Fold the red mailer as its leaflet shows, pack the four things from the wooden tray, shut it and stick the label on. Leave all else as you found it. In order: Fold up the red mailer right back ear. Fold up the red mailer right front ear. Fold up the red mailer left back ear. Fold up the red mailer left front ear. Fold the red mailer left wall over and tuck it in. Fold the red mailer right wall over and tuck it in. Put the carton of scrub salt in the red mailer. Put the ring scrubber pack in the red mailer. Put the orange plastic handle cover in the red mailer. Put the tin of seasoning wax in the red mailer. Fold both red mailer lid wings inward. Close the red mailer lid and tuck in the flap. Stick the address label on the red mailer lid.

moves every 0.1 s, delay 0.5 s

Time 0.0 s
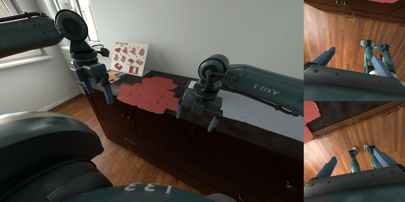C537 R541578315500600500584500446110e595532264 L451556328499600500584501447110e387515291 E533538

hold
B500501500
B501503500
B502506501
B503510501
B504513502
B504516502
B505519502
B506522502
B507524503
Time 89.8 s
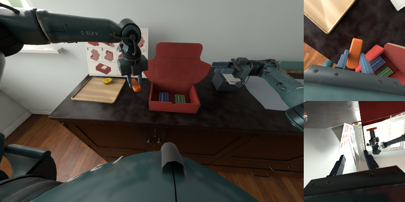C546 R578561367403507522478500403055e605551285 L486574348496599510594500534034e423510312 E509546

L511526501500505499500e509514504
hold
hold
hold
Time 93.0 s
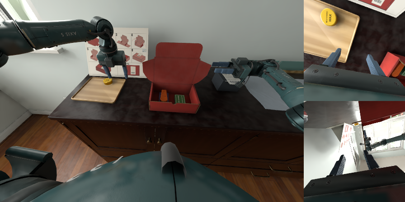C546 R578561367403507522478500403055e605551285 L451574369501599510600499498077e403518305 E509546

L491527508
L498510503
hold
hold
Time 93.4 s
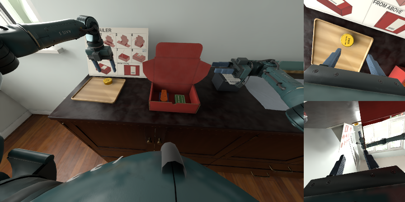C546 R578561367403507522478500403055e605551285 L431575385501600510600499498077e407522309 E509546

hold
hold
L499519499
L498535499
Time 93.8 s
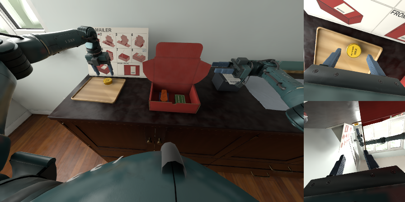C546 R578561367403507522478500403055e605551285 L428584388501599510600500498077e408526310 E509546

L497536499
L499521500500500499497
L500509500
L500503500500500500497
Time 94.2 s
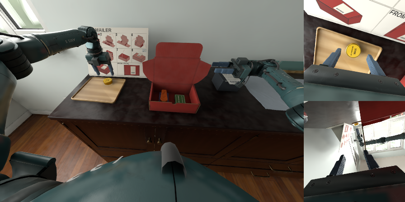C546 R578561367403507522478500403055e605551285 L428586388500599511600500498077e408526310 E509546

L500500500
L500499500500500500497
hold
L500500500500500500497
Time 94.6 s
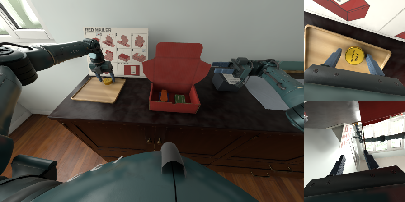C546 R578561367403507522478500403055e605551285 L427597388501599510600499498074e407531310 E509546

hold
L500500500500500500497
hold
L500500500500500500497
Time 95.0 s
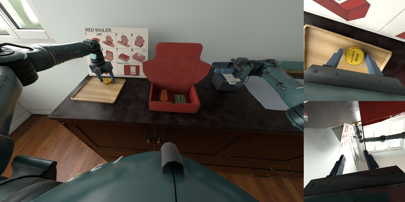C546 R578561367403507522478500403055e605551285 L427596388501599510600499498068e407531310 E509546

hold
L500500500500500500497
hold
L500500500500500500497
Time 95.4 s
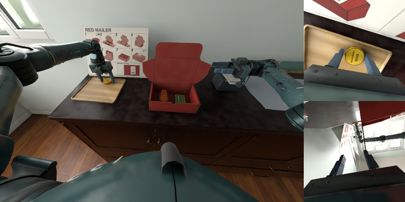C546 R578561367403507522478500403055e605551285 L427597388501599510600499498062e407531310 E509546

hold
L500495500500500500497
L500472500
L501448499
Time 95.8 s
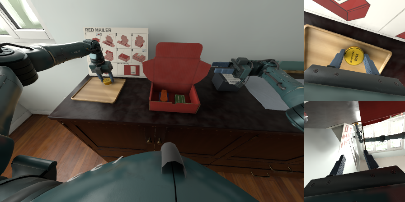C546 R578561367403507522478500403055e605551285 L427597388501599510600499498056e407531310 E509546

L508442493
L518454484
L533474472
L545490462e489486490
L551499457e493489493
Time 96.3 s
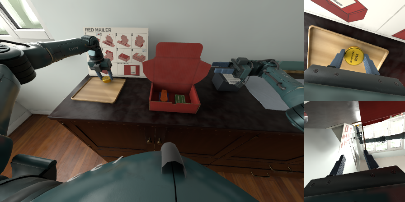C546 R578561367403507522478500403055e605551285 L427586388501599510600499498055e407527310 E509546

L553501456e499491497
L553501456499500500500e504491500
L554501456
L554501457
